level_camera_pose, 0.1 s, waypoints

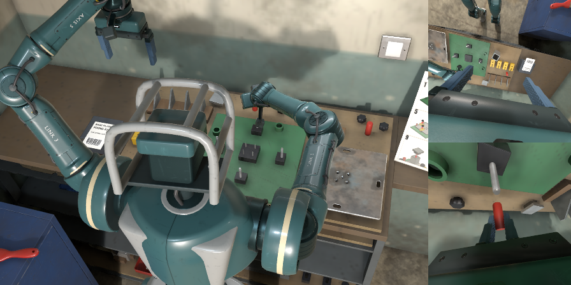R 32 1184 1196, -13 76 63, -98 0 -20, 19. L -275 744 938, 0 100 0, -95 0 30, 110. Base. Camera 1280, -7 76 65, 100 9 0
R508796549487576563402500480019 L431686485500600500405500530110 B500500500

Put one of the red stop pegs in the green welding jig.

R491796541478575562406500466000
